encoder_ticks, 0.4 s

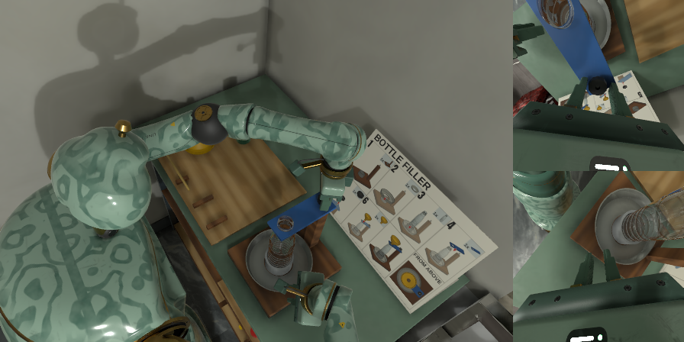R joints 110 66 -113 127 -95 63 -109, 394 -193 915, -2 46 -89, 59 72 36, 20. L joints 116 -13 -93 42 146 -120 58, 553 -77 1073, 0 0 -100, 63 78 0, 40. Torso joints 276. Base. Camera 132 -391 1845, 34 49 -80, 84 -54 2
3305,2801,760,3490,970,2769,813,20,3372,1897,993,2523,3714,677,2705,40,276,0,0,2048

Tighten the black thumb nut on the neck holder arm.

3303,2801,759,3489,969,2768,813,20,3376,1893,979,2518,3725,683,3268,40,277,0,0,2048
